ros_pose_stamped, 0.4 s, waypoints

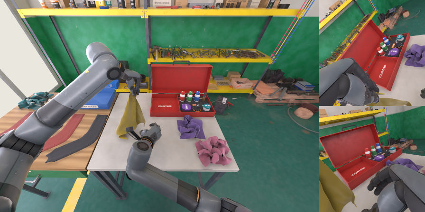R 521 65 945, 65 40 -64, 53 -85 1, 40, tips 17 18 123, 26 75 125, 6 75 124, -13 40 67. L 600 116 1128, 0 1 -100, -82 57 0, 0, tips 16 -39 125, 24 -52 125, 6 -50 125, -14 -43 56. Base. Head 0 42. Camera 134 1 1461, 74 0 -67, 0 -100 0
right_pose: {position: {x: 0.5207, y: 0.0651, z: 0.9453}, orientation: {x: -0.871, y: -0.254, z: -0.406, w: 0.114}}
right_gripper: {position: 0.0403}
right_thumb: {thumb_x: 0.0168, thumb_y: 0.0182, thumb_z: 0.1235}
right_index: {index_x: 0.0261, index_y: 0.0749, index_z: 0.1251}
right_middle: {middle_x: 0.0056, middle_y: 0.0750, middle_z: 0.1242}
right_ring: {ring_x: -0.0131, ring_y: 0.0401, ring_z: 0.0668}
left_pose: {position: {x: 0.5998, y: 0.1164, z: 1.1283}, orientation: {x: -0.461, y: 0.887, z: 0.004, w: 0.003}}
left_gripper: {position: 0.0000}
left_thumb: {thumb_x: 0.0161, thumb_y: -0.0391, thumb_z: 0.1248}
left_index: {index_x: 0.0239, index_y: -0.0521, index_z: 0.1254}
left_middle: {middle_x: 0.0056, middle_y: -0.0504, middle_z: 0.1247}
left_ring: {ring_x: -0.0135, ring_y: -0.0426, ring_z: 0.0562}
base: {forward: 0.0000, left: 0.0000, turn_left: 0.000}
head: {pan: 0.001, tilt: 0.734}

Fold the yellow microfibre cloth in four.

right_pose: {position: {x: 0.5480, y: 0.0755, z: 0.9306}, orientation: {x: -0.873, y: -0.244, z: -0.407, w: 0.113}}
right_gripper: {position: 0.0404}
right_thumb: {thumb_x: 0.0167, thumb_y: 0.0183, thumb_z: 0.1235}
right_index: {index_x: 0.0263, index_y: 0.0742, index_z: 0.1252}
right_middle: {middle_x: 0.0056, middle_y: 0.0751, middle_z: 0.1241}
right_ring: {ring_x: -0.0133, ring_y: 0.0400, ring_z: 0.0669}
left_pose: {position: {x: 0.5998, y: 0.1161, z: 1.1284}, orientation: {x: -0.462, y: 0.887, z: 0.004, w: 0.002}}
left_thumb: {thumb_x: 0.0225, thumb_y: -0.0799, thumb_z: 0.1033}
left_index: {index_x: 0.0219, index_y: -0.0291, index_z: 0.1144}
left_middle: {middle_x: 0.0056, middle_y: -0.0335, middle_z: 0.1135}
left_ring: {ring_x: -0.0134, ring_y: -0.0424, ring_z: 0.0564}
base: {forward: 0.0000, left: 0.0000, turn_left: 0.001}
head: {pan: -0.001, tilt: 0.734}
